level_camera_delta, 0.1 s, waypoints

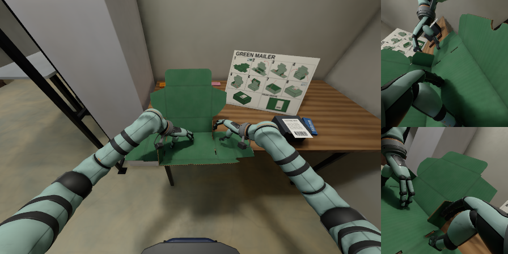R 127 447 375, -46 87 15, -40 -36 84, 43, tips 13 11 104, 18 65 106, 4 68 105. L -39 486 346, 3 100 2, -93 4 -38, 81, tips 13 11 103, 17 -89 104, 3 -90 105. Base. Head 0 34. Camera 1279, 0 73 68, 100 0 0

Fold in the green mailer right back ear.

R468504518500498500500t500500500i500501500m500500500 L498510500498500502499t501498501i501500500m500500501 B500500500 E502500
